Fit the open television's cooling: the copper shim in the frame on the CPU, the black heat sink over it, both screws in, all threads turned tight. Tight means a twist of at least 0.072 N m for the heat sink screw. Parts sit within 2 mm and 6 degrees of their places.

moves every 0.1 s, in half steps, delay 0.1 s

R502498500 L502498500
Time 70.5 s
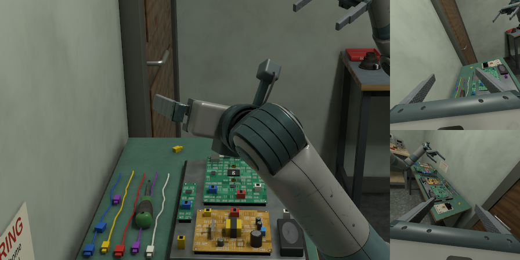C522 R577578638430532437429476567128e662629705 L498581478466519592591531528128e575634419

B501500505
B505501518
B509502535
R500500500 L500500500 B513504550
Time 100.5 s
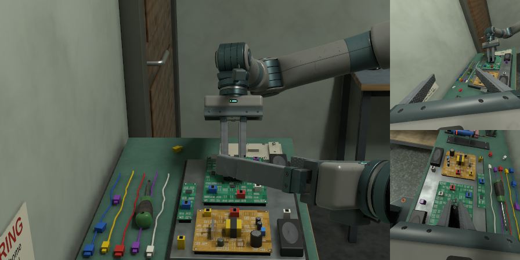C522 R517642532497582443400500506022e547621643 L519582425436519575576531557128e611634396

hold
R502492500
R503486503
R503474513
R506464528
R510464554498500501500
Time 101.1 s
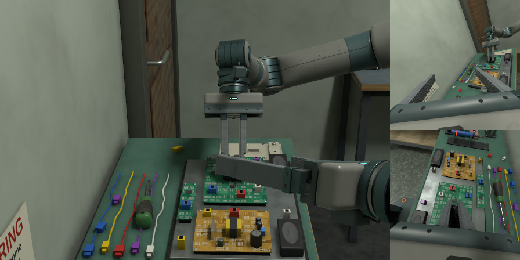C522 R517640533497582443400500506022e546620643 L519582425436519575576531557128e611634396

R517470576496500501500
R530482596487500501500
R547490606481500502500
R560498611475500502500
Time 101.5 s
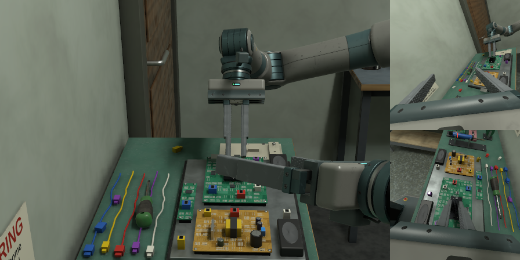C522 R519635545496580440400500506022e550619653 L519582425436519575576531557128e611634396

R570500611471500501500
R574502610467500500500
R574502610467500500500
R574508610469500501500
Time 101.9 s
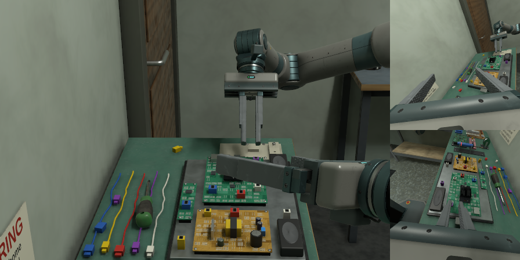C522 R530635562495569428400500507022e568627674 L519582425436519575576531557128e611634396

R572514610473500502500
R567526607479498501500
R560538603485498501500
R547540585
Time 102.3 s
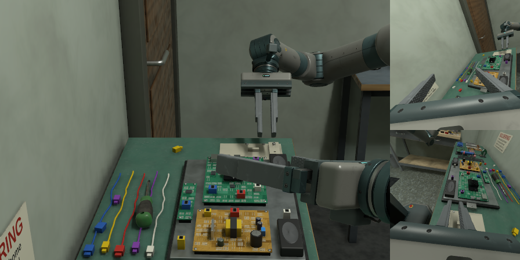C522 R541638580494558418400500507022e593631693 L519581425436519575576531557128e611634396

R534534564
R521522540
hold
hold
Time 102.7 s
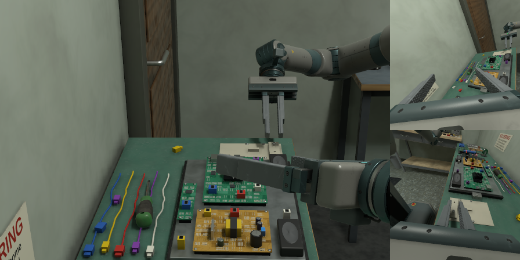C522 R546644590495555417400500506022e609630701 L519582425436519575576531557128e611634396

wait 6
R502500500
hold
hold
hold
hold
hold
R502502500
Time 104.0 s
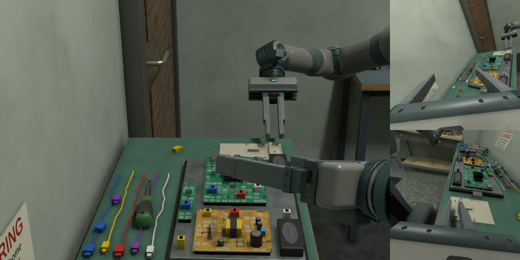C522 R546644590495556417400500506022e610629701 L519582425436519575576531557128e611634396

R502508500
R502514500
R501518502
R501518502
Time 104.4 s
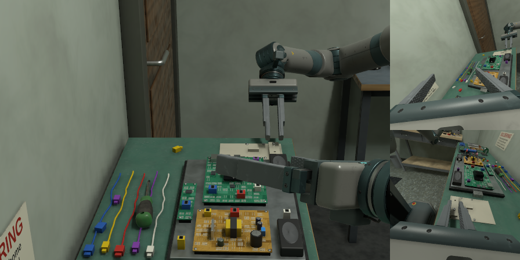C522 R546646590495556417400500506022e611630701 L519582425436519575576531557128e611634396

R501516502
hold
hold
hold
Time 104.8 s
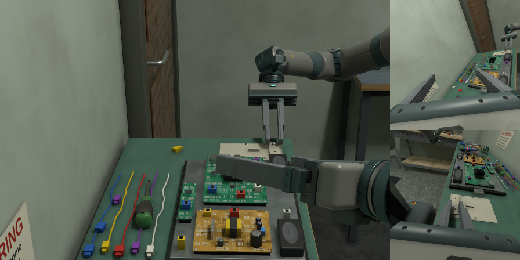C522 R546648590495556417400500506022e611631701 L519582425436519575576531557128e611634396

hold
R501500502500500500496
hold
R502498500500500500496
R502498500
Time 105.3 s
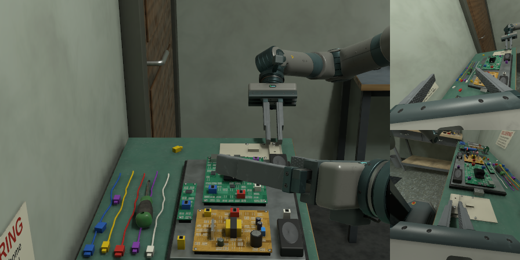C522 R546648590495556417400500506018e611631701 L519582425436519575576531557128e611634396

R502498500500500500496
hold
R502498500500500500497
hold
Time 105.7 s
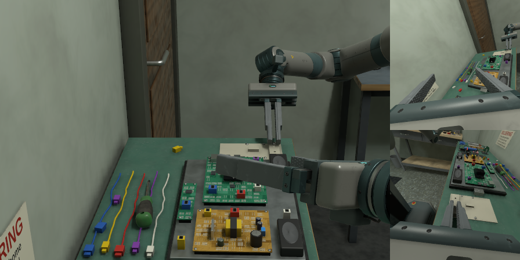C522 R546648590495556417400500506010e611631701 L519582425436519575576531557128e611634396

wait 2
R501498502
R501494502
R501488502
R502478500
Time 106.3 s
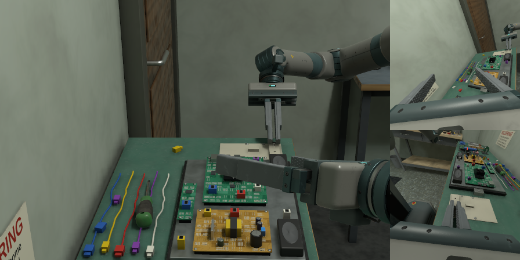C522 R546648590495556417400500506009e611631701 L519582425436519575576531557128e611634396

R500470498
R498464491
R490458473
R481452450
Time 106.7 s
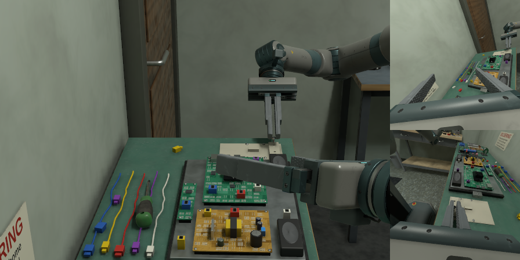C522 R546643590495556417400500506009e610630701 L519582425436519574576531557128e611634396

R466452428
R451458412
R438470401
R426480396
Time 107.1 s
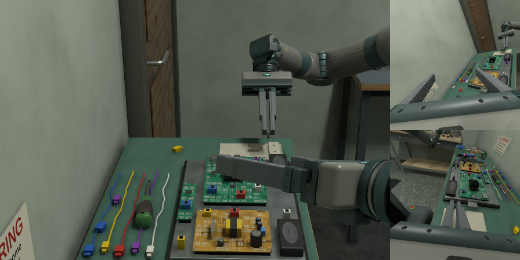C522 R540636578495556417400500506009e597631695 L519582425436519574576531557128e611634396

R422490395
R418494396500502502500
R423500403
R432508416
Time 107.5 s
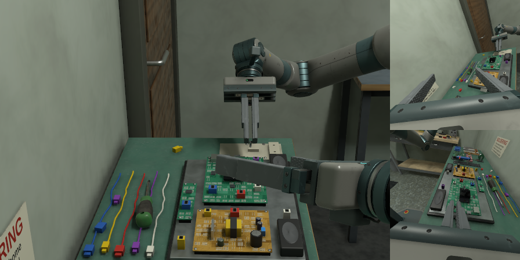C522 R527635561495556417400500506009e578635680 L519582425436519574576531557128e611634396

R448516436
R467518459
R483516477
hold
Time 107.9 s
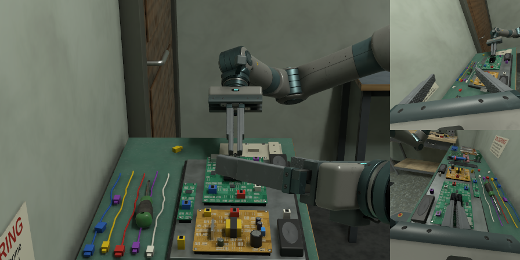C522 R518637551495556417400500506009e569636668 L519582425436519575576531557128e611634396

hold
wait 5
R501500502
R501502502
R501506502
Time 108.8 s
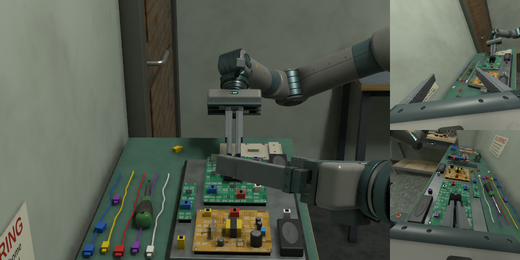C522 R518638550495556417400500506009e568637667 L519582425436519575576531557128e611634396

R503508503
R503510503
R501510502
R501510502
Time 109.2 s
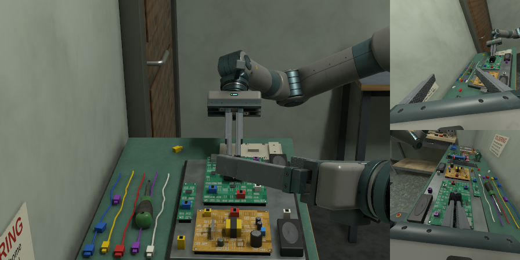C522 R518640550494556417400500506009e569638667 L519582425436519575576531557128e611634396

R502510500
hold
R502504500
hold
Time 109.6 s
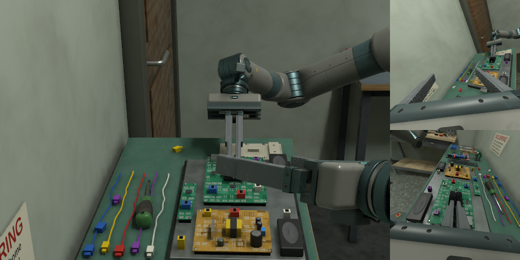C522 R518641550494556417400500507009e569639667 L519582425436519575576531557128e611634396

hold
R502498500
hold
hold
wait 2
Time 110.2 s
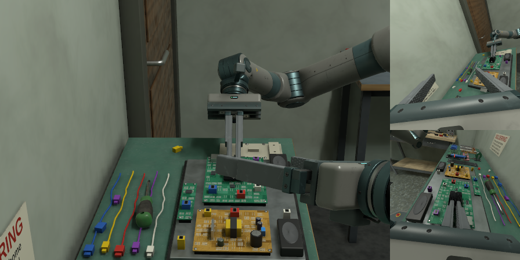C522 R518641550495556417400500506009e569639667 L519582425436519575576531557128e611634396

hold
hold
hold
R501498502500500500512
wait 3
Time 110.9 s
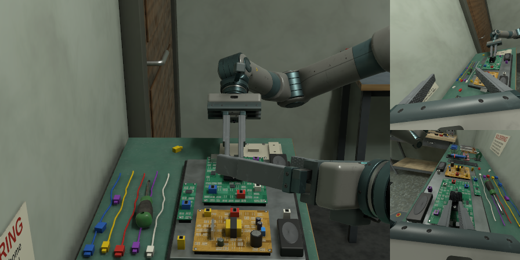C522 R518641550495556417400500506021e569638667 L519582425436519575576531557128e611634396

R502496500 L501498506500500500460
R502492500 L499502520499504498460
R500482500 L495506540499508496460
R488466499 L485512570496514493469
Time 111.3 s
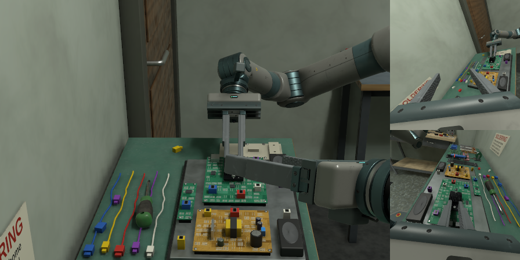C522 R518641550495556417400500506021e569638667 L518582426437520575577530556086e611634396

R468456494 L478520600496518491500
R438454483 L473524621495524488500
R414460471502498500500 L472528633495526486500
R400474455504496501500 L471528639494528484500
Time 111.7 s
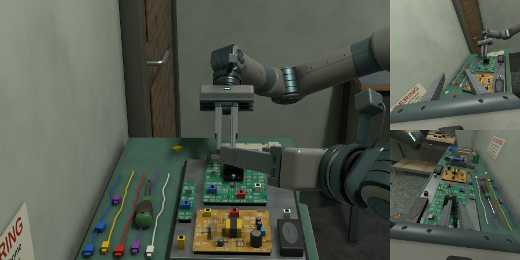C522 R512635548495556417400500506021e565635664 L514585442446525581584527547064e609631396

R392488443506494499500 L470528641494528484500e441454496
R391502433508494500500 L470528641494528484500e429458504
R390510426510492500526 L473528639494526484500e413470518
R393514425512492501500 L473528639494526484500
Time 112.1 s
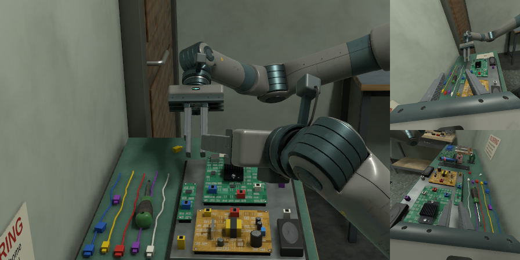C522 R494633539498559419400501503021e553628651 L509590464462532587592520533064e600624395

R396516430512494503500 L473526639493526486500
R405520442510496502500 L470526641495528486500
R419526460 L470526641495528486500
R440524477504498501500 L470526643494528484500
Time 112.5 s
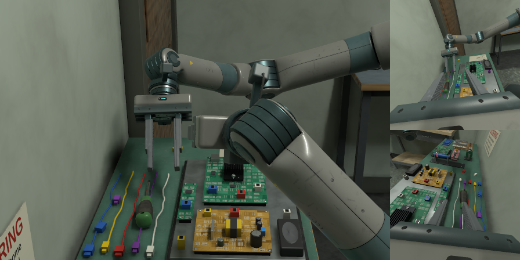C522 R477636528502563423400501498047e542619631 L504596485479538590598513518064e584622401

R459520490 L470526641494528484500
R478512499501500502500 L472524635493526486500
L474522625495524488500
L480516600494518490500e417506587
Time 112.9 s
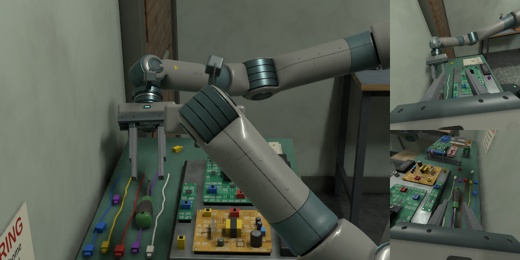C522 R470639526503564423400501497047e540615622 L498600507497542591600504502064e564623415

L487512573496514493500e440504568
L494506542
hold
hold
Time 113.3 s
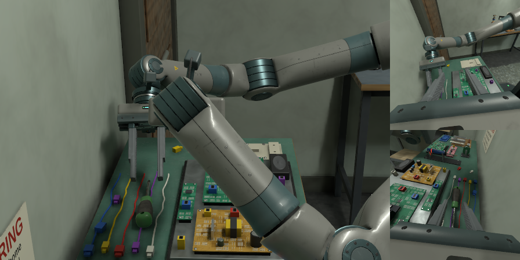C522 R470640526502564423400500497047e539615622 L496602519505544590600500494064e553624427

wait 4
R503496503 L503496503
hold
hold
L503496503
hold
hold
hold
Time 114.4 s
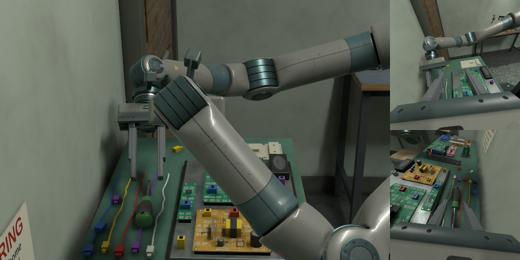C522 R470639526502564423400500497047e540615622 L496602519505544590600500494064e552623427

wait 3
R501506494500500500494
R501516486
R500532475
R499542469500498500500
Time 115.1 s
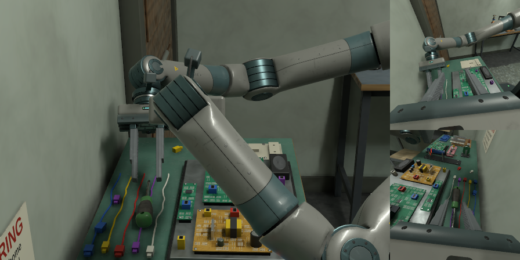C522 R470640525502564423400500497041e539615621 L496602519505544590600500494064e552623427

R501544471
R501540478
R500530490
R501522496
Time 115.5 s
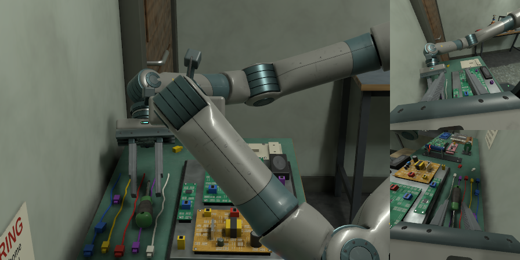C522 R470647520503564424400500496041e540617616 L496602519505544590600500494064e552623427

hold
hold
hold
R503498503500500500460
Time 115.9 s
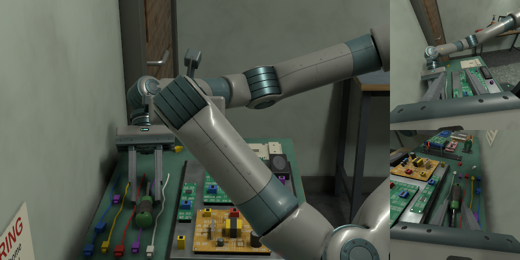C522 R469651520503564424400500496041e540619615 L496602519505544590600500494064e552623427

hold
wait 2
R503496503
R504488501
R507476504
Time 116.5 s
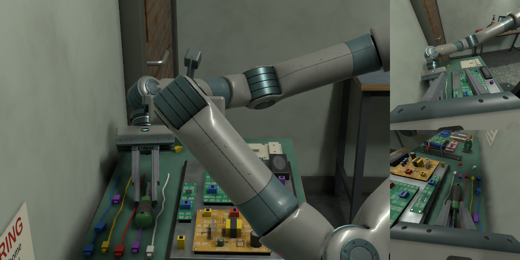C522 R469651520503564424400500496027e540619615 L496602519505544590600500494064e552623427

R516456510496500501500
R530440522489502502500
R550428541479504501500
R570424560469506501500
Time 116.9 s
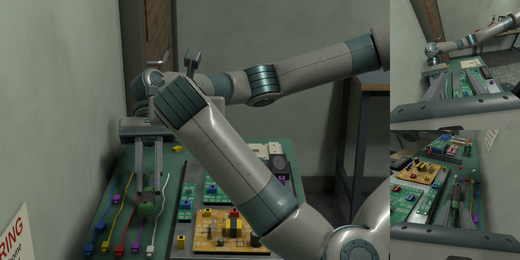C522 R472644521502562422400500497027e540618619 L496602519505544590600500494064e552623427

R585424576463508499500
R593424584459508498500e574588621
R593422584459508498500
R588422577461508499500 L503500503
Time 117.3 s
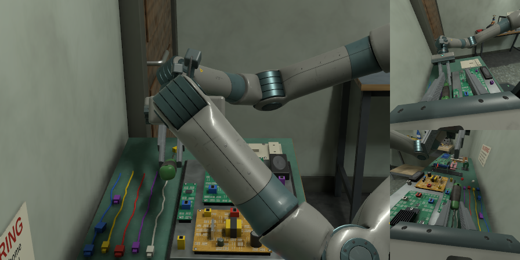C522 R484632533497546411400499503027e548629638 L496602519505544590600500494064e552623427

R574418561469506501500 L503504513
R558416543479504501500 L504510526
R538426523487500501500 L505522548
R524442512 L506532569
